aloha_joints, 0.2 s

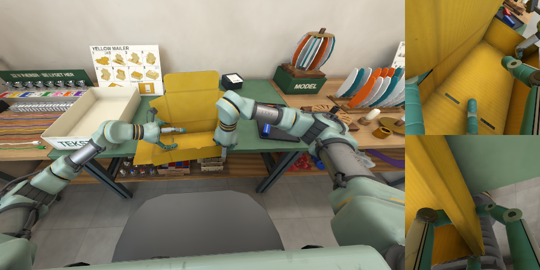R joints 75 30 -76 112 -146 128 -9, 443 -119 845, 0 -3 -100, -73 -68 2, 12, tips 0 -13 140, 12 6 143, -10 10 142. L joints 44 46 -48 109 -108 52 -77, 528 88 881, 35 -81 -46, -41 -58 70, 99, tips 0 58 147, 50 -29 147, -49 -29 146. Torso joints 295. Base. Camera 102 -6 1329, 67 -4 -74, -6 -100 0
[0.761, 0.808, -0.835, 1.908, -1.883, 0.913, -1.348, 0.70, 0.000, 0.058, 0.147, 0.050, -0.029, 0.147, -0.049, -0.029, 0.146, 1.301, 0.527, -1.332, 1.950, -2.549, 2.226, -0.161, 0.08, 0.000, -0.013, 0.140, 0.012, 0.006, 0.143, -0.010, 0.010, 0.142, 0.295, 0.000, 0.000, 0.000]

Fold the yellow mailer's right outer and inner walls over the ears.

[0.751, 0.807, -0.847, 1.900, -1.890, 0.907, -1.381, 0.85, 0.000, 0.058, 0.147, 0.048, -0.023, 0.147, -0.075, -0.060, 0.135, 1.296, 0.519, -1.337, 1.941, -2.554, 2.220, -0.156, 0.10, 0.000, -0.016, 0.141, 0.014, 0.007, 0.143, -0.013, 0.010, 0.142, 0.295, 0.000, 0.000, 0.000]
